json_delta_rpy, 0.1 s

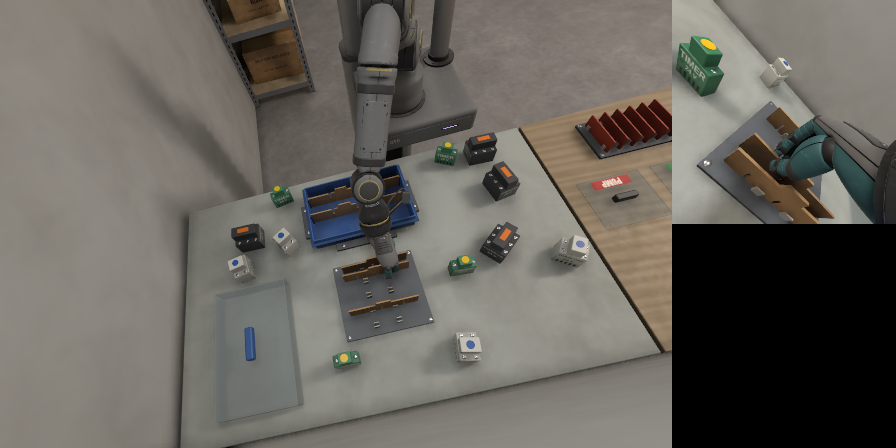R 524 -156 52, 0 0 -100, 100 -1 0, 0, tips 13 33 104, 18 44 105, 3 44 105. Base. Camera 781 -211 773, -48 -5 -87, 19 97 -17

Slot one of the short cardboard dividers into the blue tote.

{"arm": {"position": {"x": -0.4, "y": -0.3, "z": 16.1}, "rotation": {"roll": 0.0, "pitch": 0.0, "yaw": -0.2}}}
